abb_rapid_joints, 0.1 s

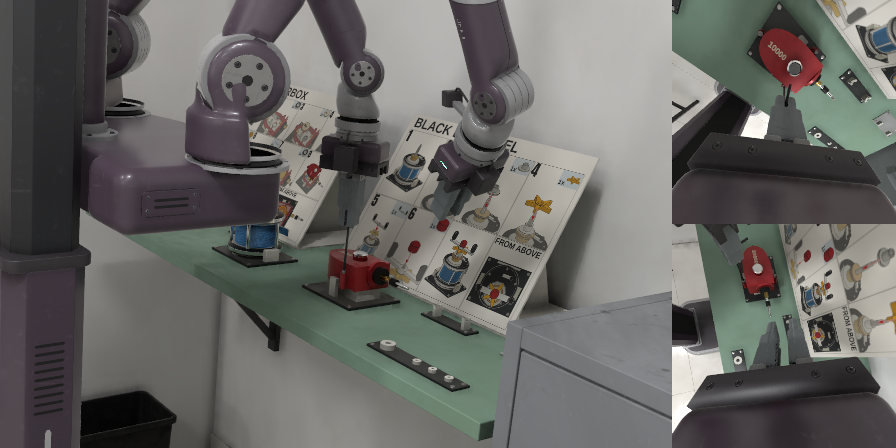R joints 26 21 26 111 59 45 12, 406 -210 190, 21 57 -79, 97 -6 22, 16. L joints -39 25 30 96 0 30 -110, 354 -53 139, 0 0 -100, 50 -86 0, 2. Torso joints 710. Base. Camera -615 -1272 511, 59 77 -24, 80 -59 8
T_ROB_R: MoveAbsJ [26.3,20.7,26.0,110.8,59.3,44.6,11.8], vmax, fine, tool0;
T_ROB_R: g_MoveTo 16.1;
T_ROB_L: MoveAbsJ [-39.5,24.8,29.8,95.9,-0.3,29.7,-110.2], vmax, fine, tool0;
T_ROB_L: g_MoveTo 2.5;
Set_torso [710.3];
Set_base [0.0,0.0,0.0];

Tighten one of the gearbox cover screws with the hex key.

T_ROB_R: MoveAbsJ [26.3,20.7,25.9,110.8,59.2,44.6,11.8], vmax, fine, tool0;
T_ROB_L: MoveAbsJ [-39.6,24.9,29.8,95.8,-0.4,29.6,-136.4], vmax, fine, tool0;
T_ROB_L: g_MoveTo 0.0;
Set_base [-0.1,0.0,0.0];
